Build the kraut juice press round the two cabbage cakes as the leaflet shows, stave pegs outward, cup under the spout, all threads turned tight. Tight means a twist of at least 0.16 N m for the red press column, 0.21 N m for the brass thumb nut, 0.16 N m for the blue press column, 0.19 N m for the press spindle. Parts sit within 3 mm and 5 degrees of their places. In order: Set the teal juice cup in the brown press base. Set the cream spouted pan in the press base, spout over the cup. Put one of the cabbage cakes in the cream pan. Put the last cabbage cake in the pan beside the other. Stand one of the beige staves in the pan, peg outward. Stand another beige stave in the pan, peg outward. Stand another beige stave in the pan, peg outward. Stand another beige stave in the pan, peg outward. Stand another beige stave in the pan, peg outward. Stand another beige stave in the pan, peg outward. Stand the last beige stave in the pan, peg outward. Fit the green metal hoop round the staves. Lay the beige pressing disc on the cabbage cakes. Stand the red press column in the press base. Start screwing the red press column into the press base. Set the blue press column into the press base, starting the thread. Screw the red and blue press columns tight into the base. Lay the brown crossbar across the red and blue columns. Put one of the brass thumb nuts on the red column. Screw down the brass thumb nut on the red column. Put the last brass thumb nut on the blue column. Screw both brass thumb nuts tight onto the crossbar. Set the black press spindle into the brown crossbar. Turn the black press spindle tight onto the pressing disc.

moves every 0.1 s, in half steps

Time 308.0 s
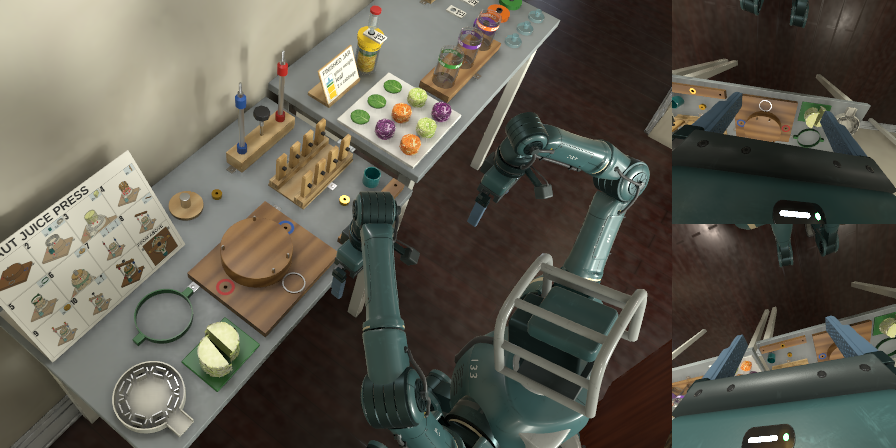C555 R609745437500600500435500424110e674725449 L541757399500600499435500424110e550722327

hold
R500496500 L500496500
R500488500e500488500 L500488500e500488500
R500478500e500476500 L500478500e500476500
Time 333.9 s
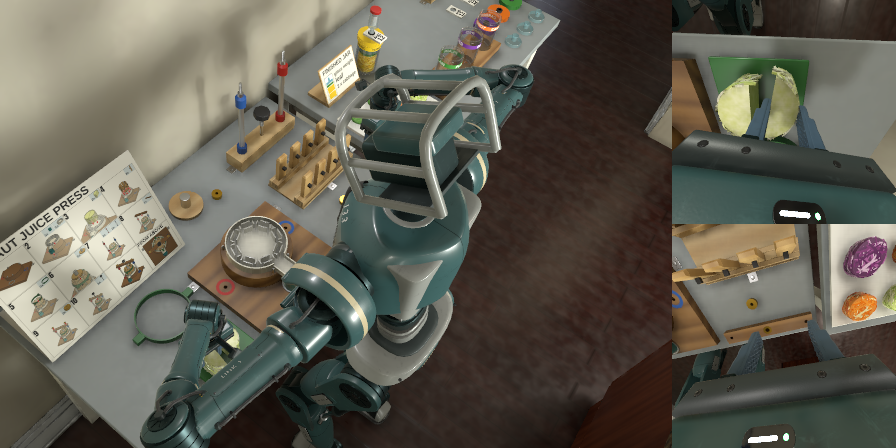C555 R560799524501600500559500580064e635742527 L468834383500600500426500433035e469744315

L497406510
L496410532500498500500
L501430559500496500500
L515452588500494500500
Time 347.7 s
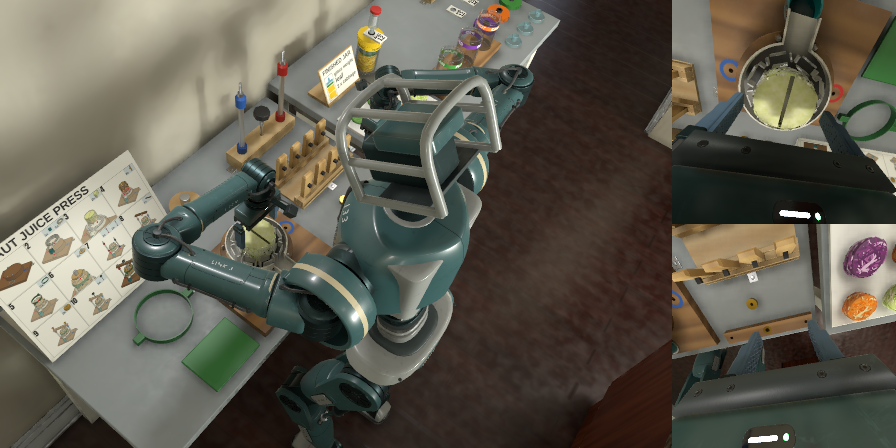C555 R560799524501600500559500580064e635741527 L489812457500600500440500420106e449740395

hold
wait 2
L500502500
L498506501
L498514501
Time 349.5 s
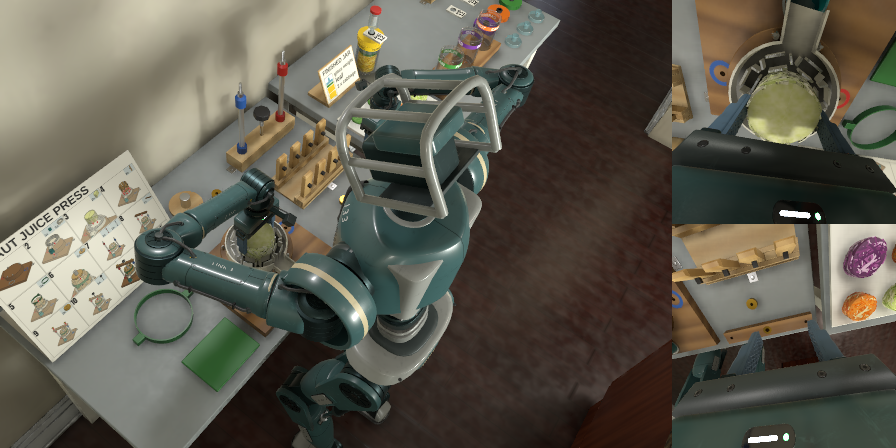C555 R560799524501600500559500580064e635741527 L489821456500600500440500420087e449745396

hold
hold
R488504497500488500470 L500500500500500500515
R471508491500472500500
R448516483500446500500
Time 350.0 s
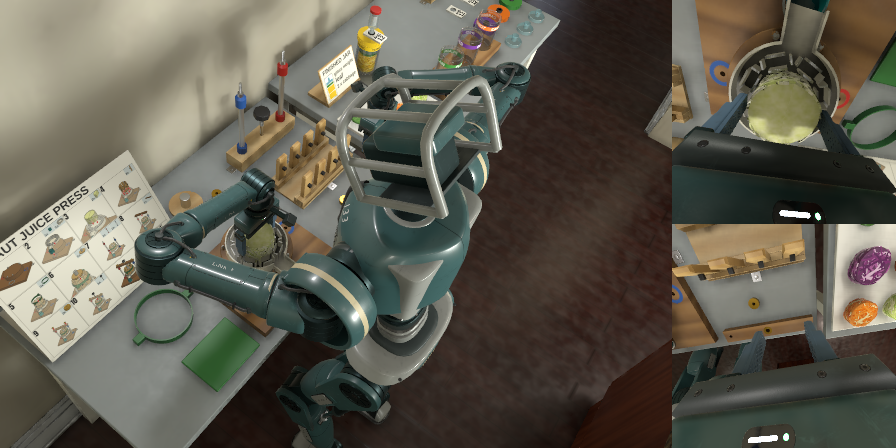C555 R558800523500600500552500586051e632741529 L489821456500600500440500420101e449745396

R431522476500424500500 L500498500
R417524471500412500500e401488545 L500484500e500498500
R412526471500406500500e391488540 L499468498500498500460e496478495
R410526472500404500500e389492532 L486454488500490500460e491466482
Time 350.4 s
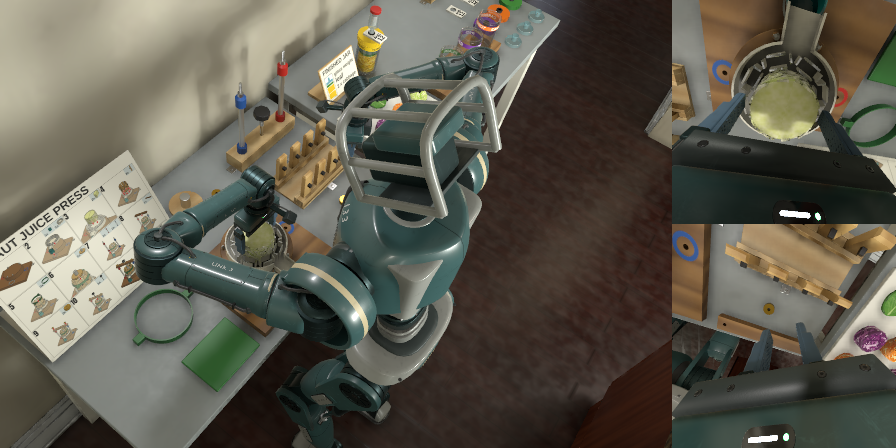C555 R544804518501600500502500600034e613739538 L489819456500600500440500420102e449743395

R410526469499404498500e389498522 L470448472500480500460e488462459
R413526469500408500500e396502514 L446460450500464500460
R422526471500416500500e408504506 L430480432500450500460
R440522479498436501500 L418496421500442500468
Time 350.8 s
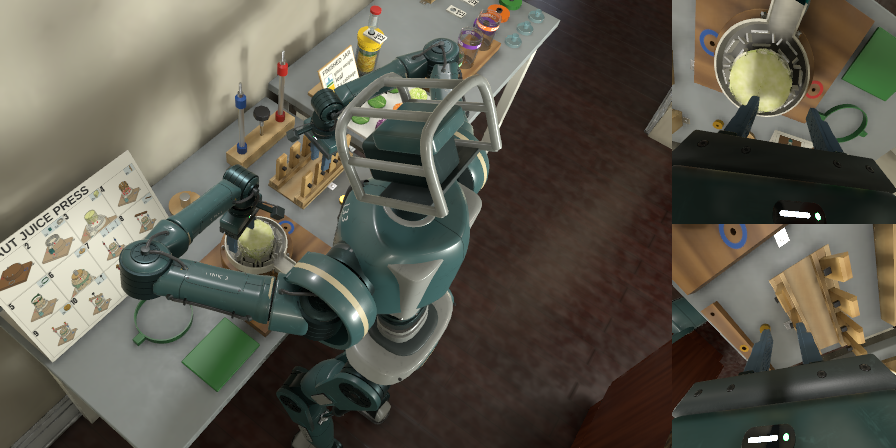C555 R523811511501600501432500573034e590739541 L479809447500600500462500408062e446737381

R463516487500460500500 L415508418500440500500
R482506496500480500500 L414520419500440500500
R494502499 L418532421500442500500
R500500500 L420544425500444500500
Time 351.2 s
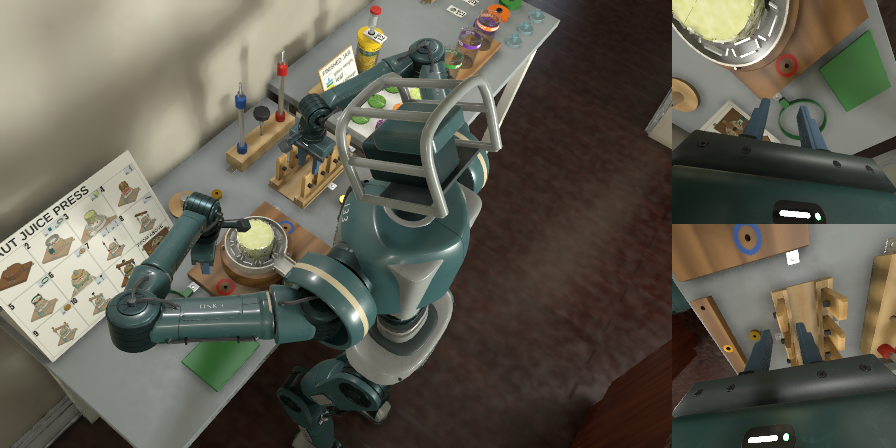C555 R518813509501600500419500559034e584740541 L461813430500600500505500400039e446739358

L420550428500444500500
L420554425500444500500
L420554425500444500500
L421552426500444500500
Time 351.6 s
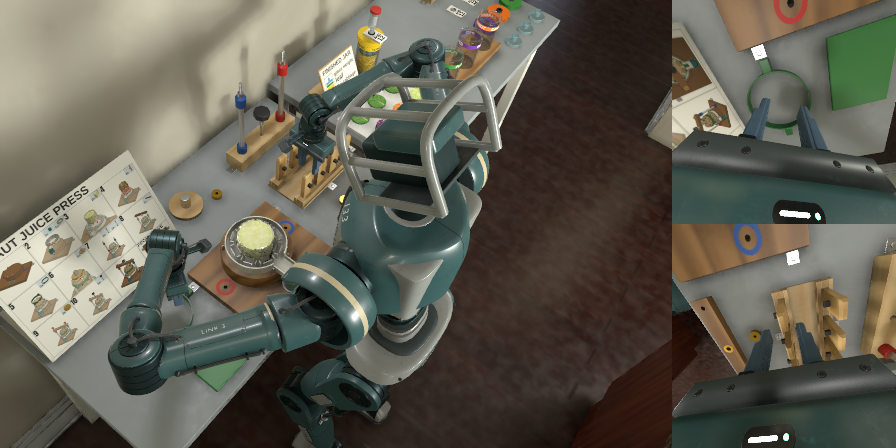C555 R518813509501600500419500559034e584740541 L444824414500600500545500411039e450744343

L420552428500446500500e516508464
L425550431500448500500
L433546440501454502500
L454538457501468502500
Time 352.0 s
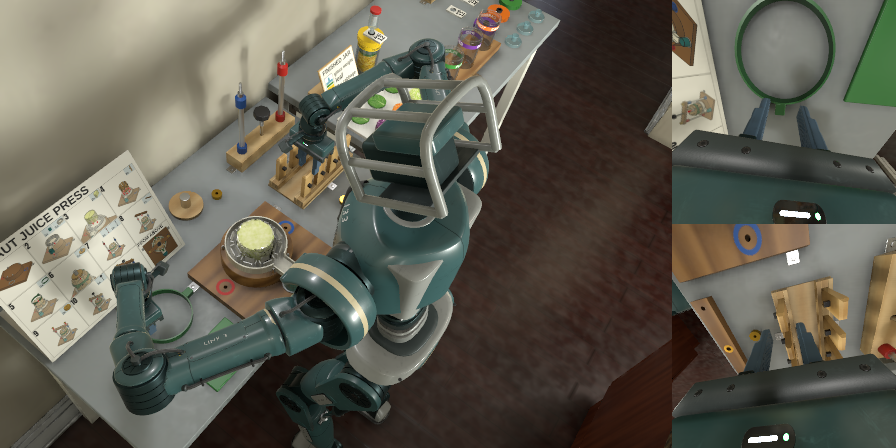C555 R518813509501600500419500559034e584740541 L428835400500600500575500434039e453746337

L473526473500480500500
L489512488
L496502498
hold
hold
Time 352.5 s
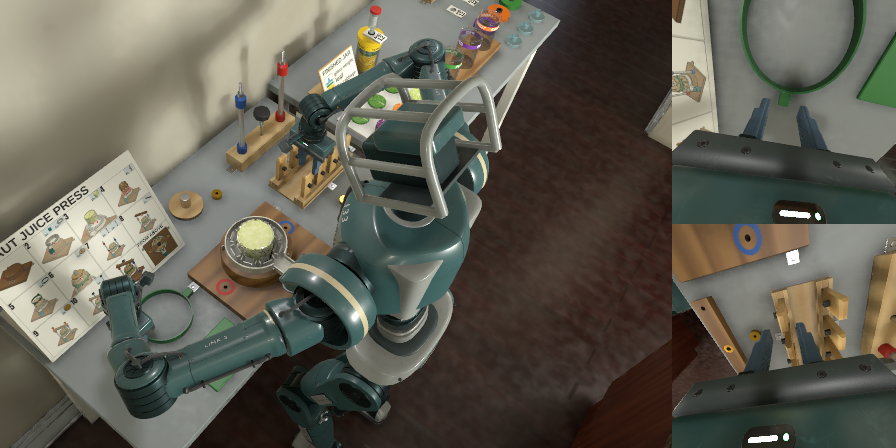C555 R518813509501600500419500559034e584740541 L424839396500600500580500441039e454747337

hold
R499504498
R500508497
R500522497
R499534496
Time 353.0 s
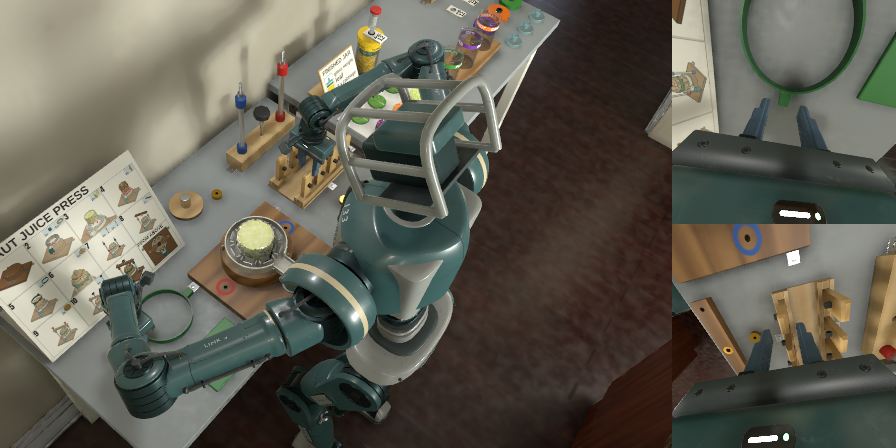C555 R518815509501600500420500559034e583741541 L424838396500600500580500441039e454747337

R498542497
R499542498501498502473
R500532500
R501518502
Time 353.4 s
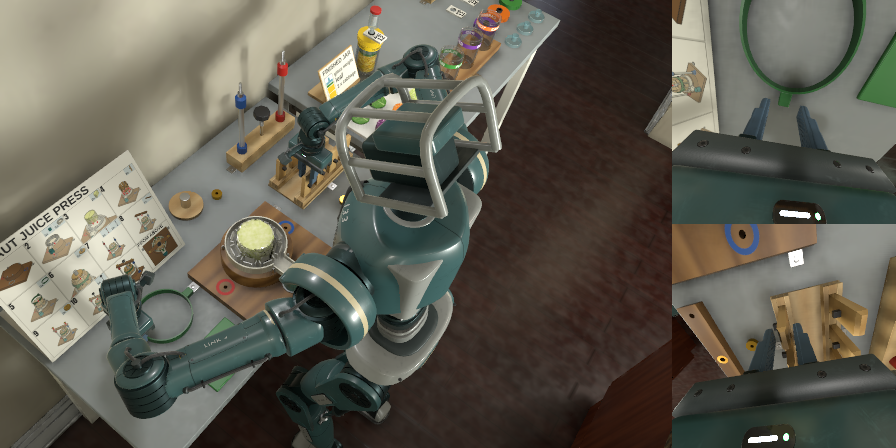C555 R518823508500600501419500559022e582745541 L424838396500600500580500440039e454747337

R501508502
R500502500
hold
hold
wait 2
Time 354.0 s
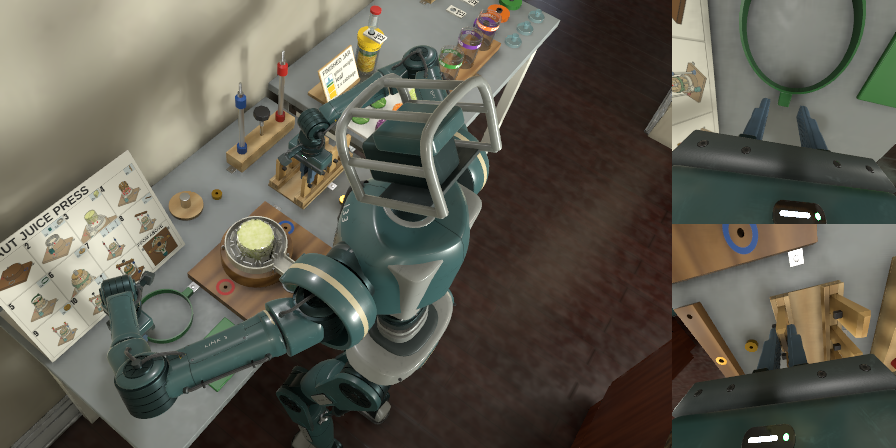C555 R518824508500600501419500559011e582745541 L424838396500600500580500440039e454747337

R500494500
R500482500
R500456500e507474502
R500434497500502500500
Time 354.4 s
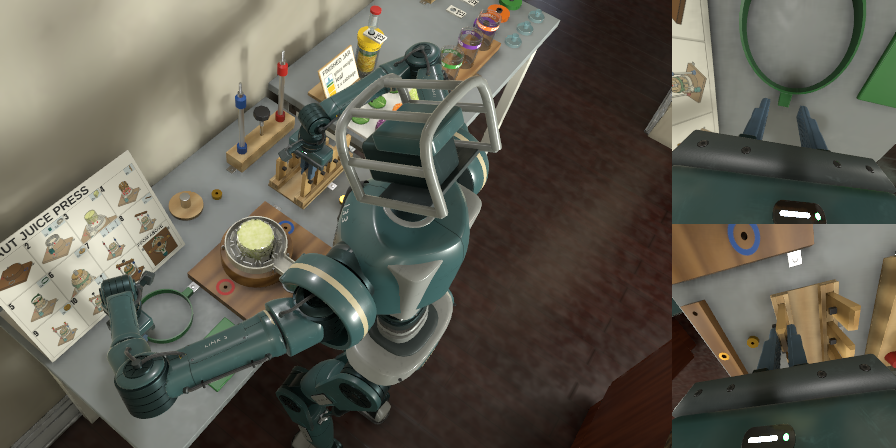C555 R518820508500600501419499559011e582743541 L424839396500600500580500440039e454747337

R495418486499506498500 L500500500
R487412472499514498500
R474420447500526500500
R462432424500536500500
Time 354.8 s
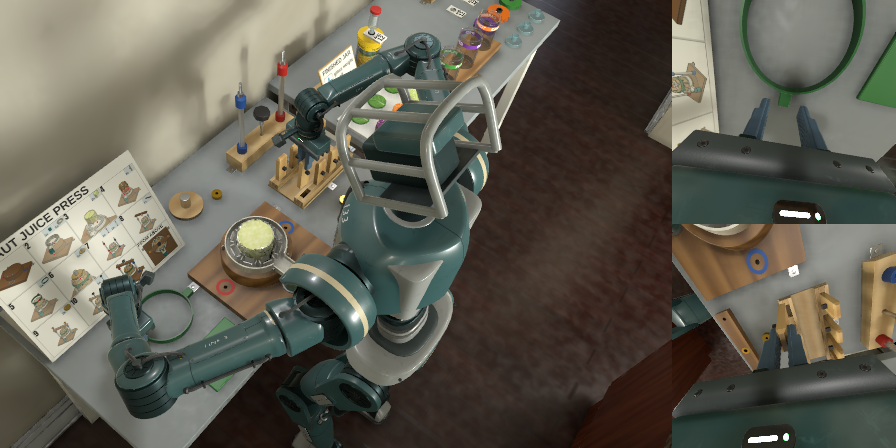C555 R514801500500600501428500570011e579736541 L424838396500600500580500440039e454747337

R453440408498544501500e415464478
R451446402498548501500e404462467
R451450399500550503500e402466458
R452456397501552502500e405466451
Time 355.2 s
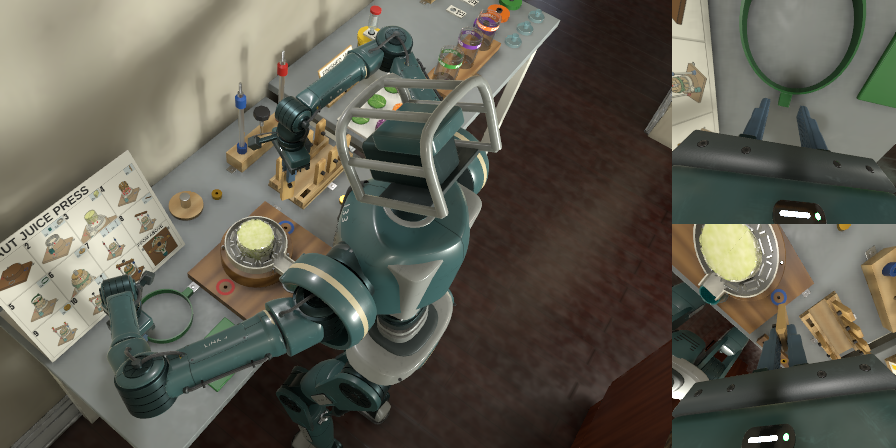C555 R504789480500600501456499590011e560728534 L424839396500600500580500440039e454747337

R449468393498554501500e405470441
R448482392498554501500
R447492390498554501500
R448498392498554501500
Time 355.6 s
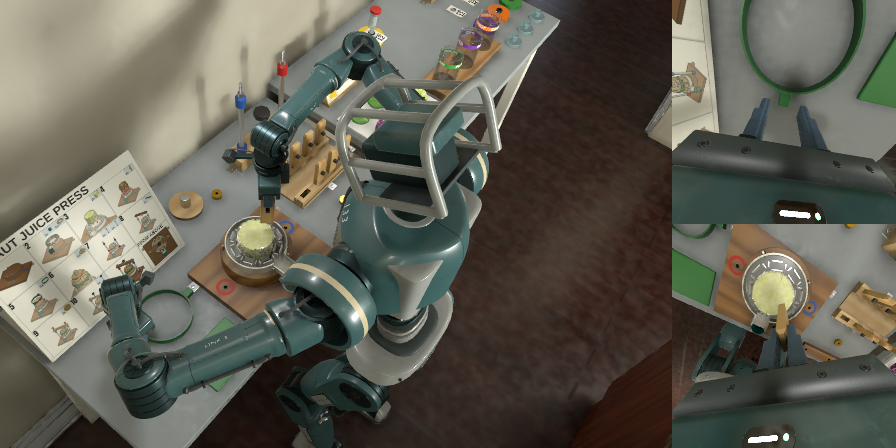C555 R494786456501600500494500600011e539723520 L424839396500600500580500440039e454747337

R451508399500550503500
R459520414500544503500
R472540441498532501500
R485556469500518500500
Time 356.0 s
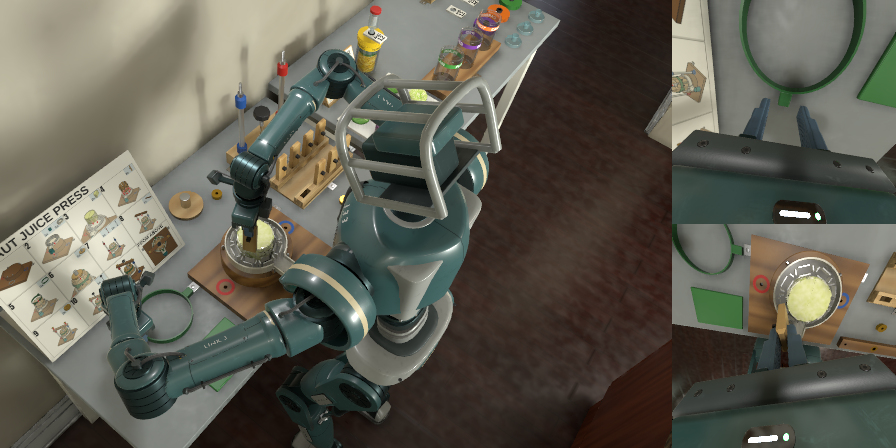C555 R486792441501600500522500597011e526724505 L424839396500600500580500440039e454747337

R492552489
R498536497
R500518500
R501506502
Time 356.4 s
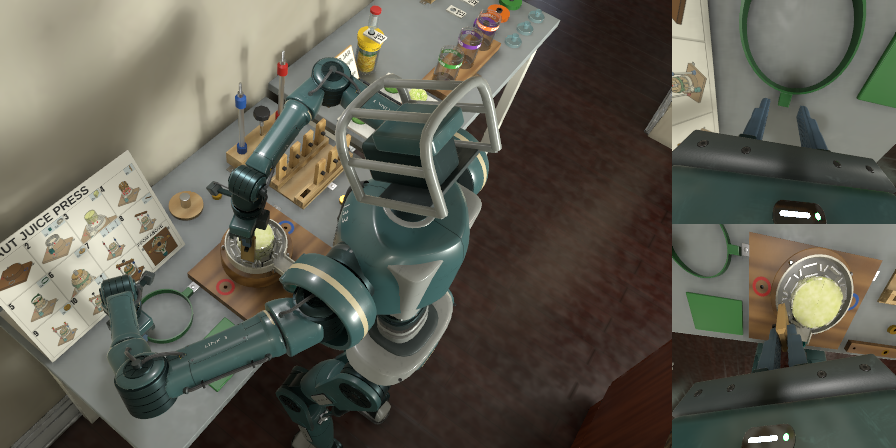C555 R486799440500600500524500597011e524728503 L424839396500600500580500440039e454747337

hold
hold
R500486500 L510494510500506500540
R501468502 L524484522500516500540
R513452511 L546468543500532500540
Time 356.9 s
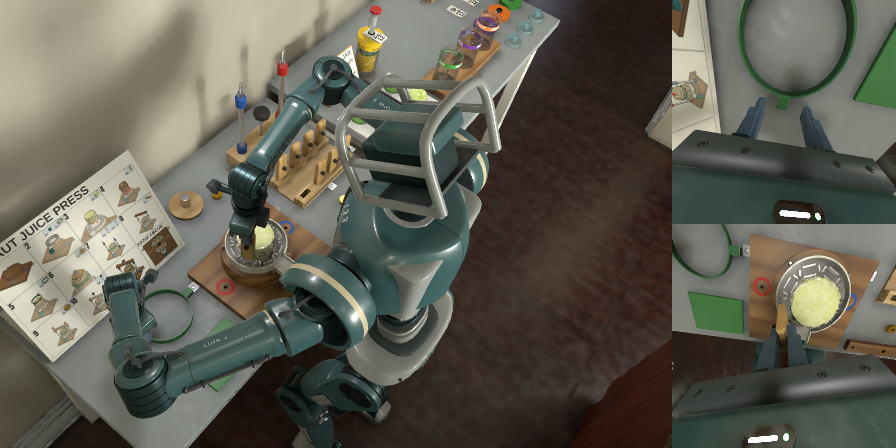C555 R486797440500600500524500597011e525727503 L426838397500600500578500438049e453747337

R528446524 L563458558498544501540
R548458549 L574452570498552501540e484480532
R566478566 L580448575500556500535
R577490578 L583446576500556500500
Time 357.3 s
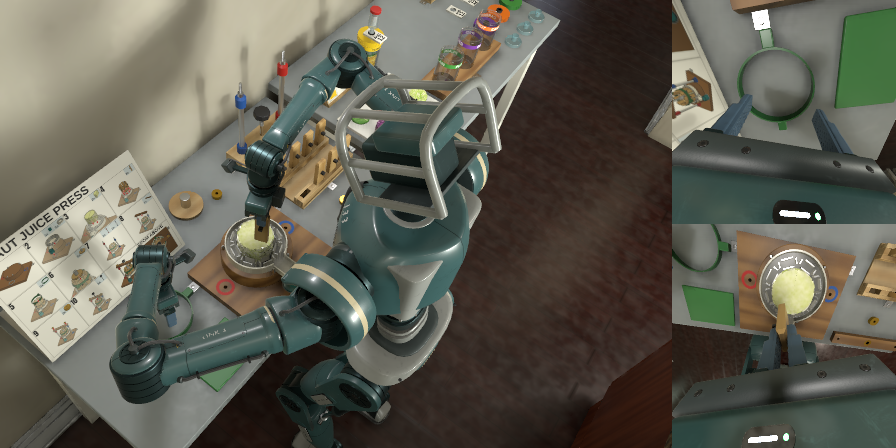C555 R493788447500600500524500597011e534722513 L439829410500600500554500416085e450744343

R583496583 L583446576500556500500
R586500583e596494576 L580446575500556500500
R585500582 L580450575499556498500
R581500580 L582456579499558498500
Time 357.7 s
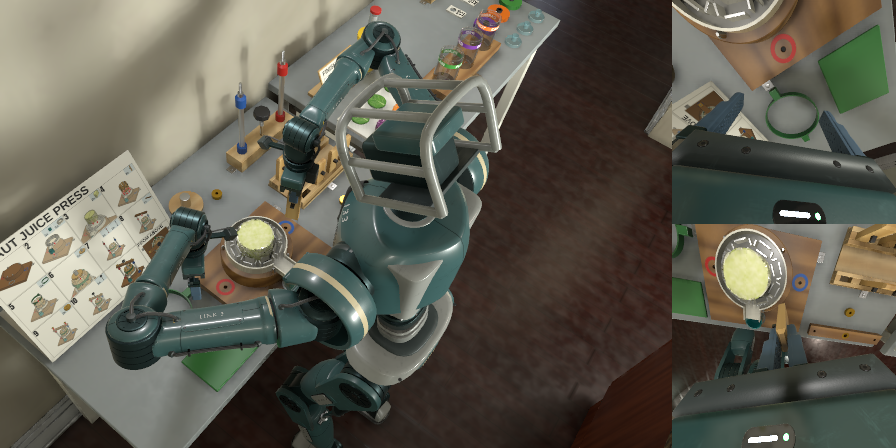C555 R513786466500600500524500597011e553721529 L458816428500600500510500401106e446740356

R573502573 L585466579500560500500
R555502554 L586478581500560500500e495490605
R535500534 L586490581500560500500e504494614
R516500515 L581500577500558500500e512498611
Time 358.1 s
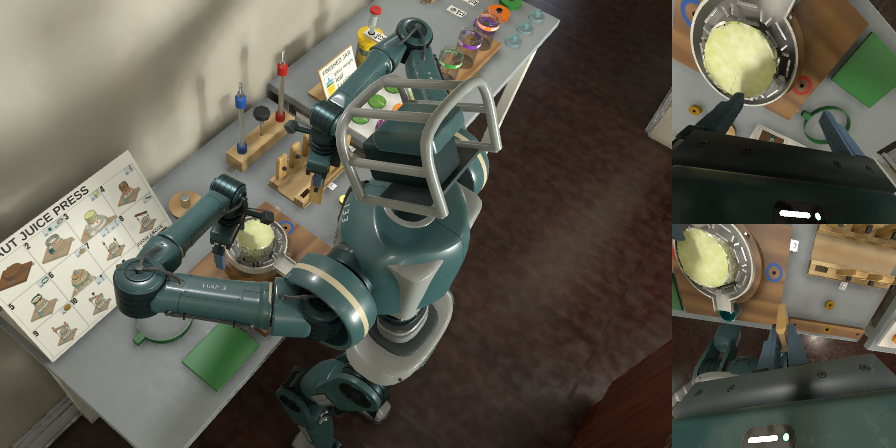C555 R524787478500600500524500597011e571723537 L475811443500600500471500404106e445738379

L572506568500552500500e517506597
L553508548500536500500e515508568
L531510529502520499500e511508542
L512506513502508499500
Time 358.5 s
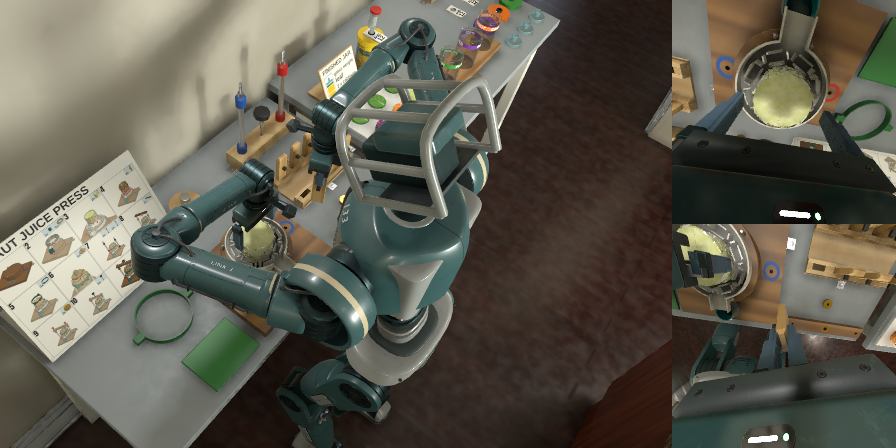C555 R525787479501600500524500597011e572723537 L489812456500600500441500419106e448739395

hold
R500502500
L500500500500500500500
hold
hold
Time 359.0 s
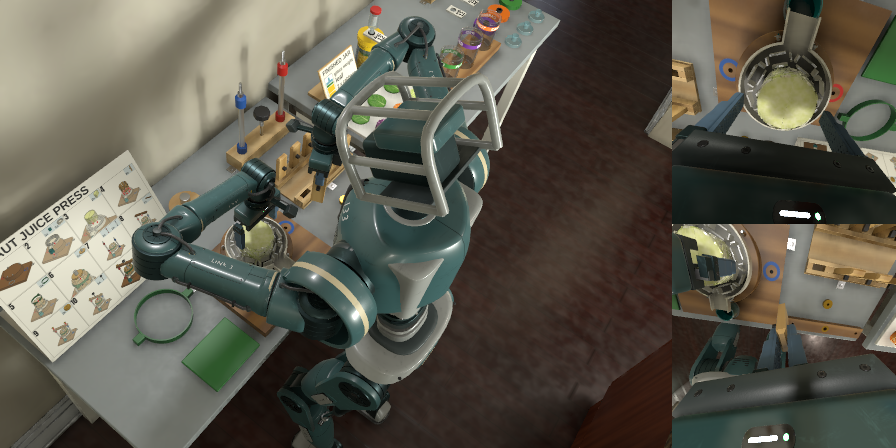C555 R525787479501600500523500597011e572723537 L489812457500600500440500420106e449739395

L499504498
L500514500
L500524500
L500530500500498500500
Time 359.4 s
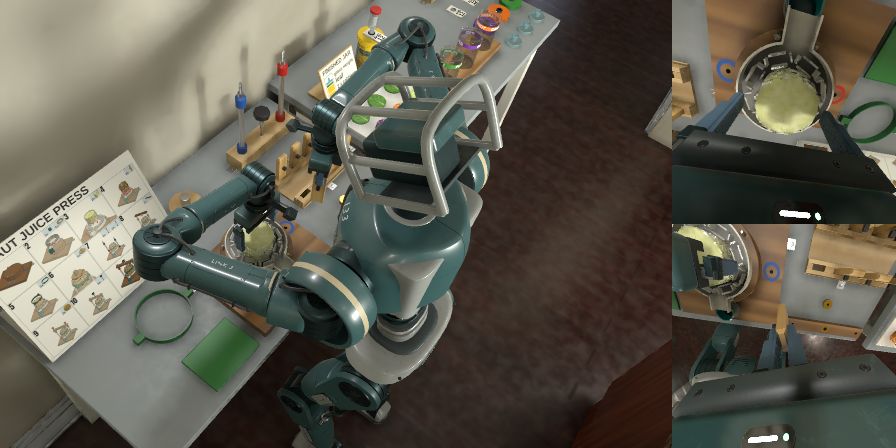C555 R525787479500600500524500597011e572723537 L489816457500600500440500420106e449741396

L500532500
L500526500
L500516500
L500508500
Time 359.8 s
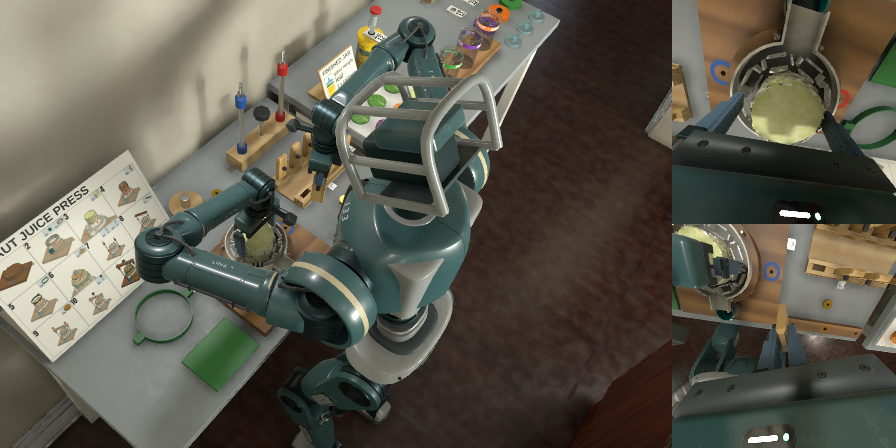C555 R525787479500600500524500597011e572723537 L489820457500600500441500419106e449744396

hold
L500500500
L500498500500500500481
hold
hold
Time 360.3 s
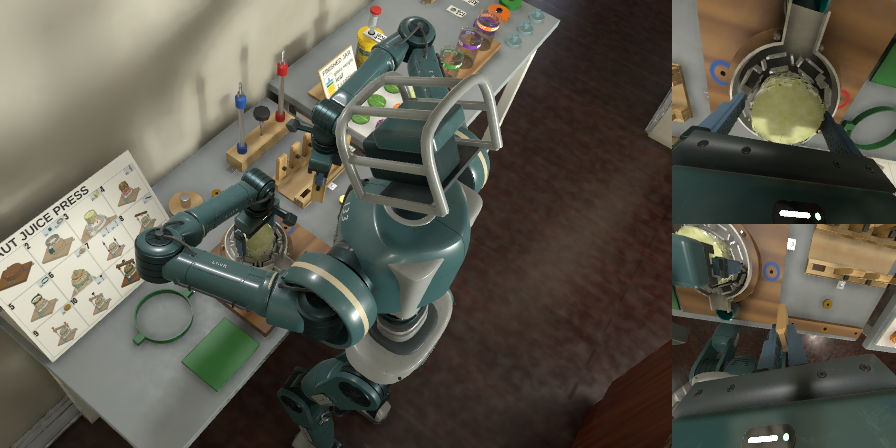C555 R525787479500600500524500597011e572723537 L489821457500600500441500419102e449744396

hold
hold
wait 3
L500500500500500500515
hold
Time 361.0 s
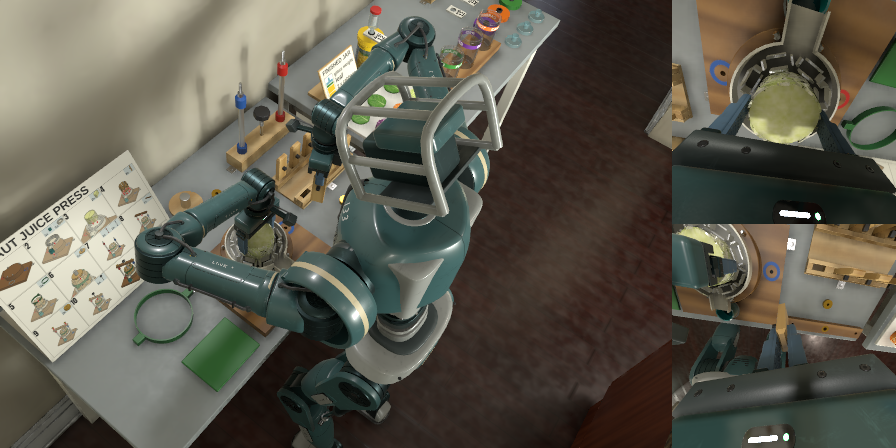C555 R525787479500600500524500597011e572723537 L489821457500600500441500419092e449744396

hold
hold
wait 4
L500496500
L500488500
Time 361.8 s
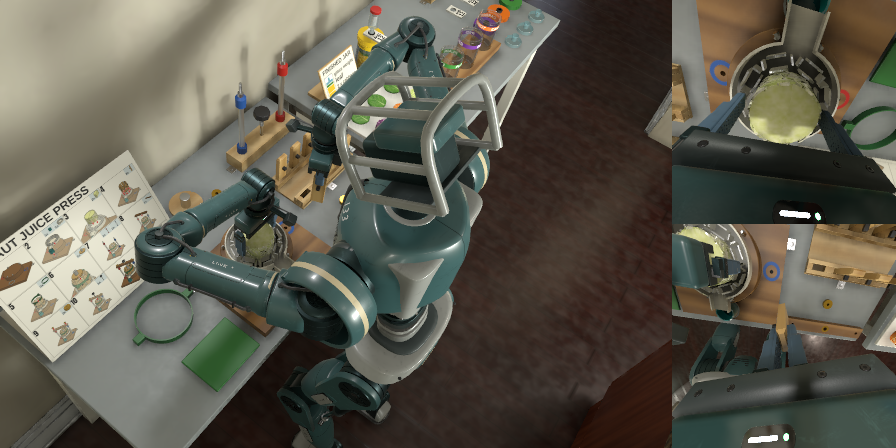C555 R525787479500600500524500597011e572723537 L489821456500600500441500419102e449744396

L500474500
L500460500
L500458500
L500468500
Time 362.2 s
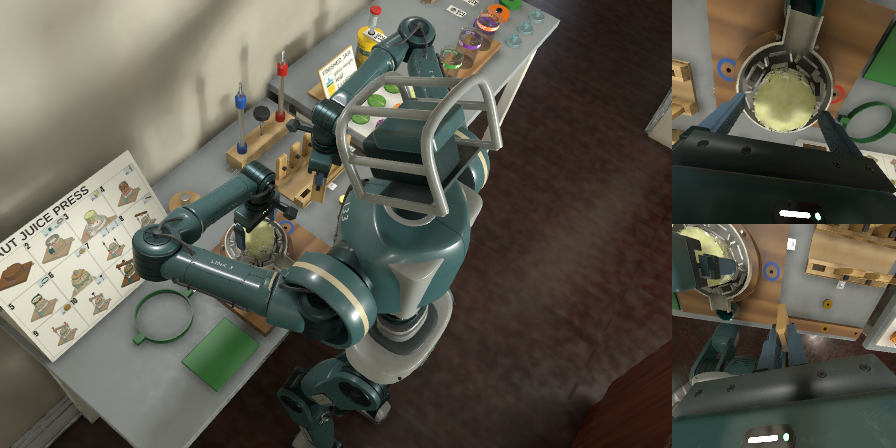C555 R525787479500600500524500597011e572723537 L489813457500600500441500419102e449740395

L495482494500496500500
L484492485500488500500
R492500493 L464498467500476500500
R483500483 L443502445500460500500
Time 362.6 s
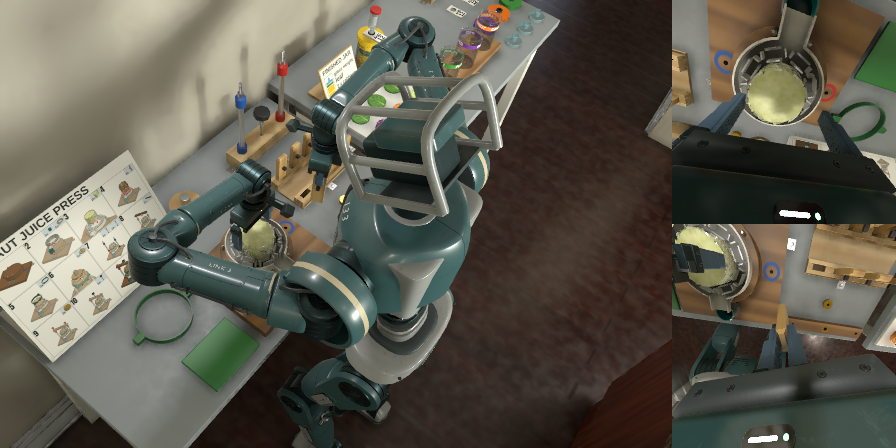C555 R525787478500600500524500597011e571723537 L486811453500600500448500414102e447739390

R463500463 L425504428500448500500
R439500441 L415506421502442499500
R422500424 L414514419502440499460e500502391
R414500417 L415526418499442498460e506504399
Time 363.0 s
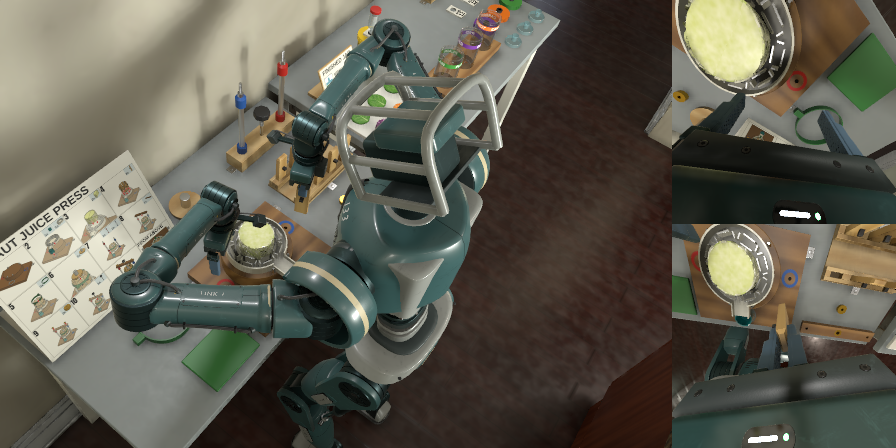C555 R515787469501600500523499597011e553721530 L471812440500600501481501402102e445739367

R412500413 L416536423500442500460e513510409
R412500413 L420546425500444500460e516518421
R416504415 L420550425500444500460e519516424
R422512424 L420552425500444500465
